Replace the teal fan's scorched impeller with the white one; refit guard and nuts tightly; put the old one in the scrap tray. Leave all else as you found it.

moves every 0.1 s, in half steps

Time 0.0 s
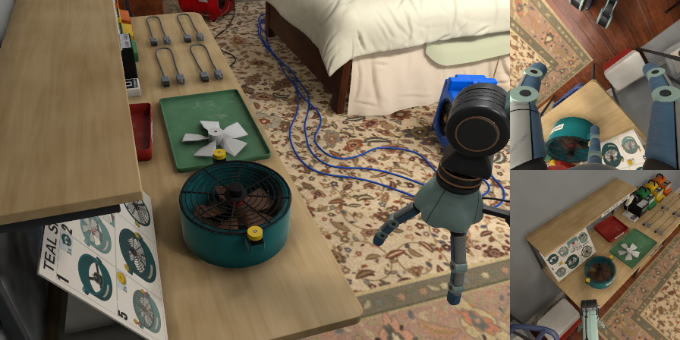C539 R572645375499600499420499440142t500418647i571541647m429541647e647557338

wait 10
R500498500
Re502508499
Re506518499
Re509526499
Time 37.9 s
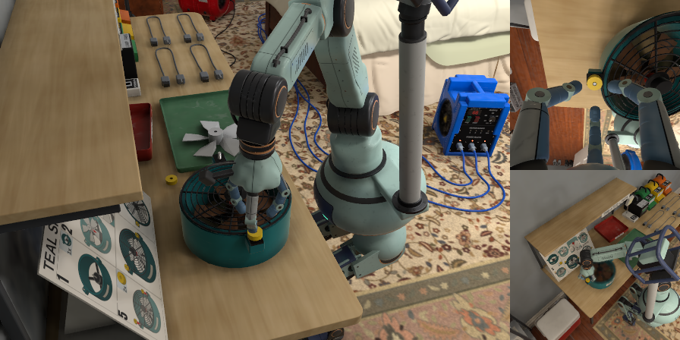C539 R504656409500600500515500599045t500470646i526515646m473516647e539588488

hold
hold
R500514500
R500530500t500505500i496498500m505497500
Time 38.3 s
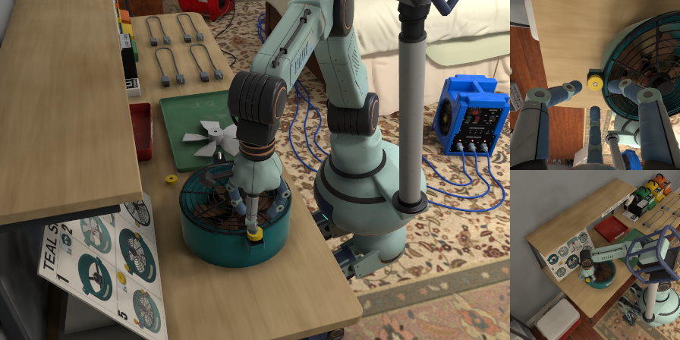C539 R504657409500600500515500599045t500470646i526515646m473516647e539588488

R498540501
R498540501
R501534502t500505498i493496498m507496497
R500522500t500504500i497498500m504497500
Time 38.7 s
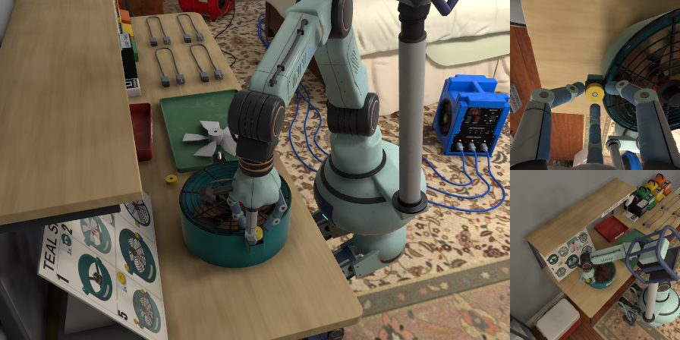C539 R503665409500600500515500599034t500475646i522513646m479513646e538589488

R500512500i497498500m504498500
R500504500t500502501i498499501m499500501
Rt500504501i497498501m498501501
Rt500504500i497498500m498501500
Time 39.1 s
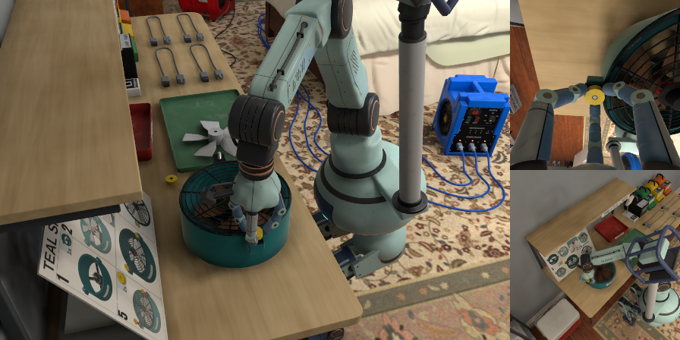C539 R503667409500600500515500599028t500479647i519511647m480511647e538589487

Rt500499500i498499500
Rt500507497i491495496m510494496
Rt500514493i483490490m519489491
Rm517490492
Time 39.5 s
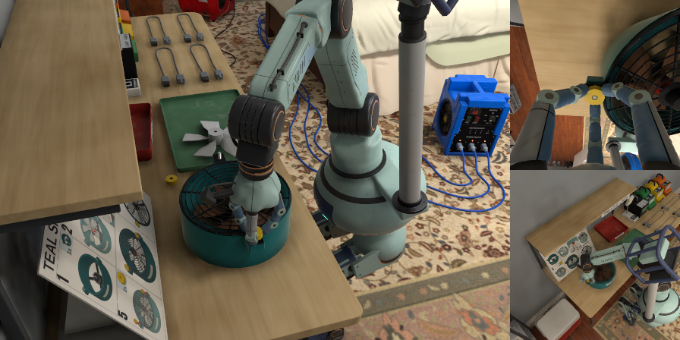C539 R503667409500600500515500599024t500480646i517510646m482510646e538589487

Rt500515493i483490490m516490491
hold
Ri483489490
Rm516489491
R500500500500496500500
R500500500500480500500
R500500500500458500500
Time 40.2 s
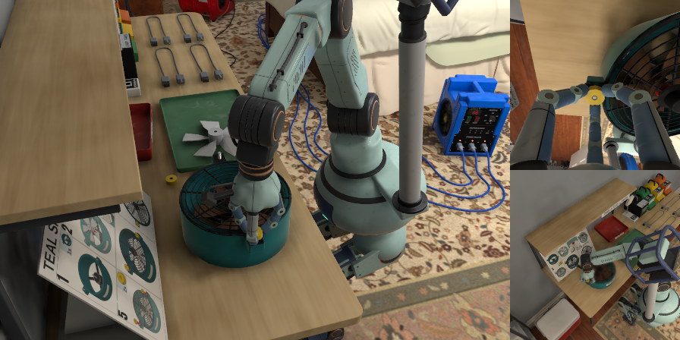C539 R503667409500600500509500600023t500481646i516510646m483510646e538589487

R500498500500426500500
R500498500500400500500
R500500500502388499500t500516492i483487489m518490490
R500500500502386499500t500518491i481486487m520488488
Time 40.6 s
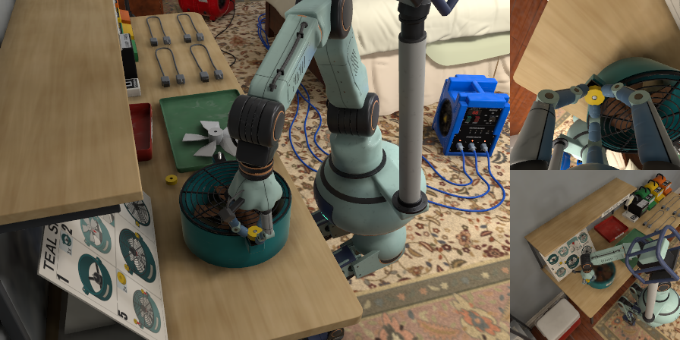C539 R503667409500600500445500584023t500481646i516510646m483510646e538589487

R500498500500384500500t500520489i478484485m522487486
R500498500500384500500t500521489i477484484m523486485
R501498502502384499500
R501498502502386499500i478483484
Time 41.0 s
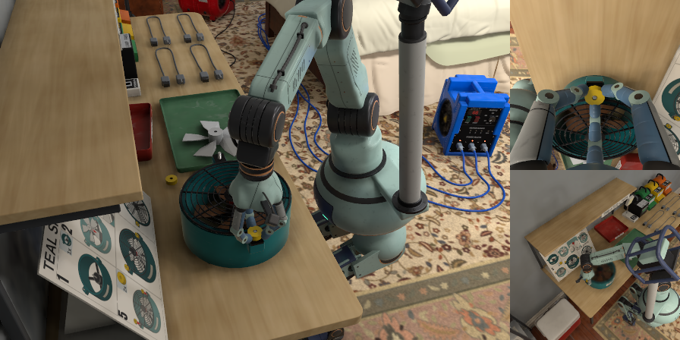C539 R503667409500600500401500511022t500481646i516510646m483510645e538589487

R500498500500386500500
R498498501500386500500
R498498501502386499500
R498498501502386499500
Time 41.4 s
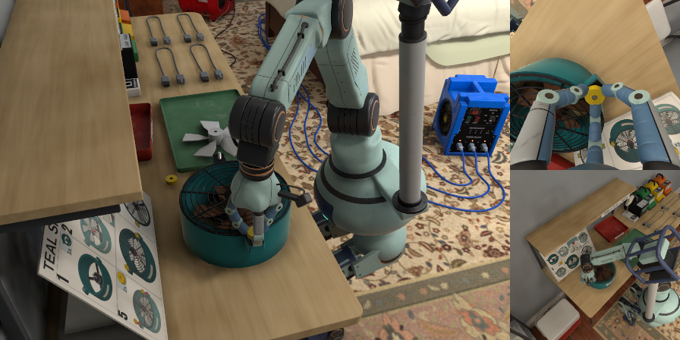C539 R503667409500600500420500441022t500481646i516509646m484510645e538589487

R498498501502384499500
R498498501502386499500
R498498501500384500500
R498498501500386500500
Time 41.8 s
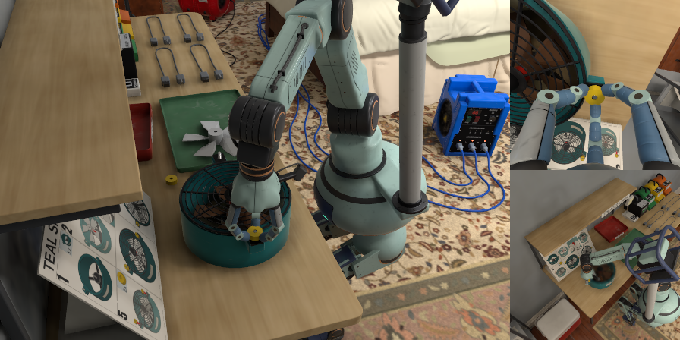C539 R503667409500600500504500400022t500481646i516509646m484510645e538589487

R498498501502384499500
R498498501502386499500
R498498501500386500500i478483484m521485486
R498498501500382500500
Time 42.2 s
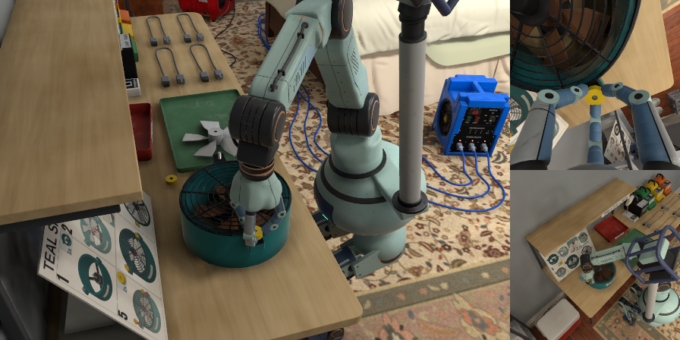C539 R504667409500600500579500438022t500481646i516509646m484510645e538589487

R498498501500384500500
R498498501500386500500
R498498501500388500500
R497498499502386499500
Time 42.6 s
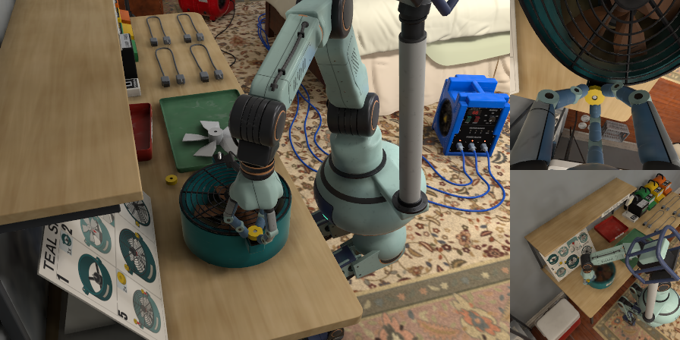C539 R504667409500600500598500518022t500481646i516509646m483510645e538589488

R497498499502382499500
R498498501500392500500t500516492i483487489m517488490
R500498500498436501500t500505498i494495497m506496497
R499498498500482500500t500499500i501500500m499501500
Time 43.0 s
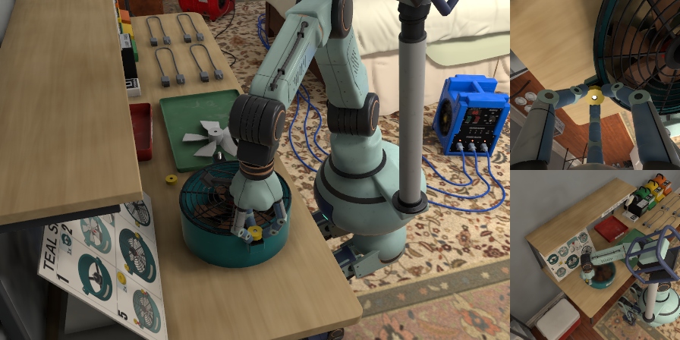C539 R504666409500600500562500579023t500480646i516510646m483510646e538588488

R499500498500510500500t500497500i503501500m498502500
R500502500500528500500t500495500i504502500m496502500
R500500500500564500500t500491500i508504500m492504500
R500500500500598500500t500493500
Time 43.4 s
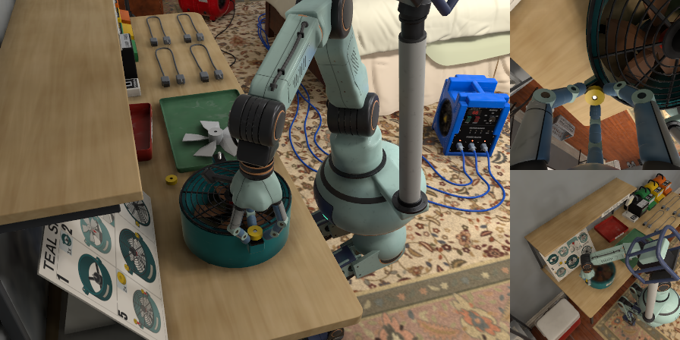C539 R503666409500600500579500561033t500475646i521512646m479513646e538589487

R500500500498612501500m496502500
R500500500498618501500m499500500
R500500500500618500500
R500500500500616500500m500500501
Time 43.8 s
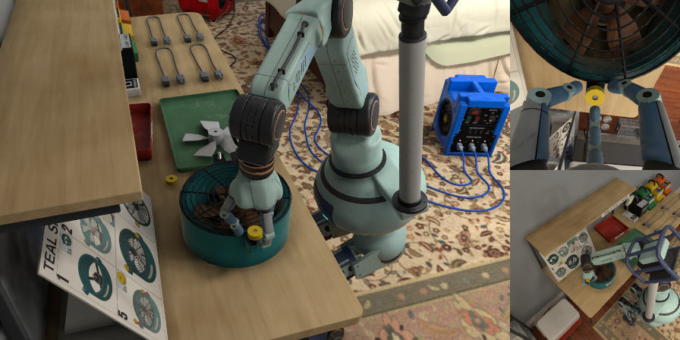C539 R503666409500600499600500491043t500471646i526515646m474515646e538589488

R500500500500614500500
R500500500500618500500
R500502500500616500500
R500500500500616500500
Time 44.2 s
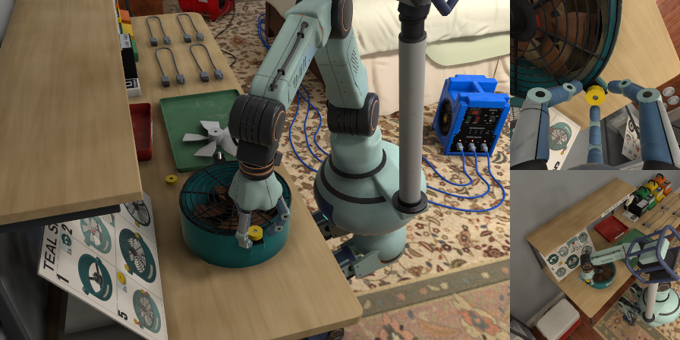C539 R503666409500600500557500418043t500471646i526515646m474515647e538589487

R500500500500616500500
R500500500498614501500
R500500500499618503500
R500500500500618500500
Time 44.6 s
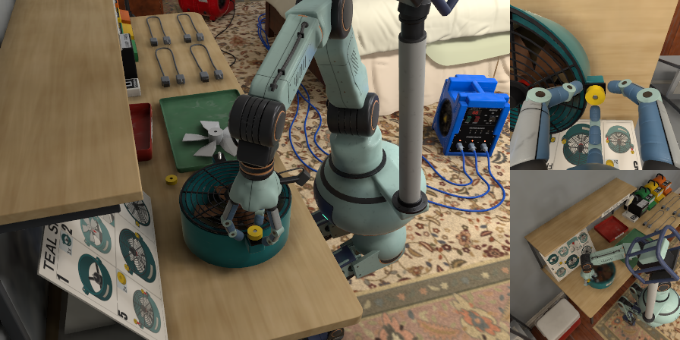C539 R503666409500600500475500403043t500471646i526515646m474515647e538589487

R500500500500618500500
R500500500498616501500
R500500500498616501500
R500500500500616500500
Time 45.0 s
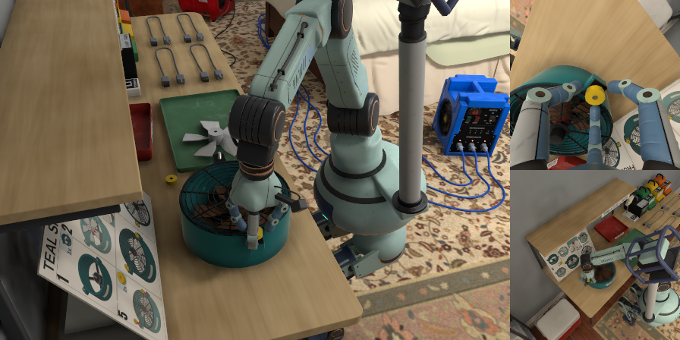C539 R503666409500600500405500468043t500471646i526515646m474515647e538589487

R500500500500616500500
R500500500498616501500
R500500500498616501500
R500500500500618500500t500504500i496498500m505497500
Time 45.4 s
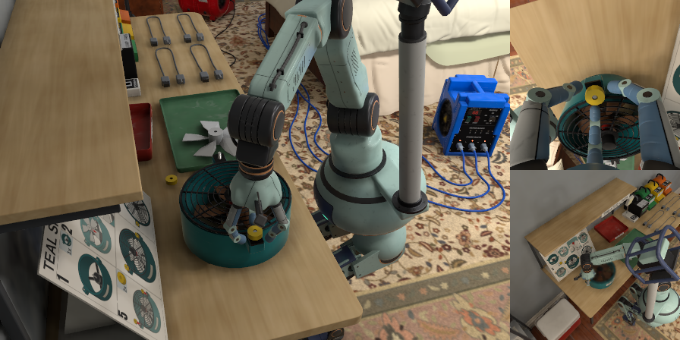C539 R503666409501600500410501543043t500471646i526515646m474515647e538589487

R500500500501614502500
R500500500499614503500t500504500
R500500500498616501500t500504500i496498500m505497499
R500500500498610501500t500504501m505497500
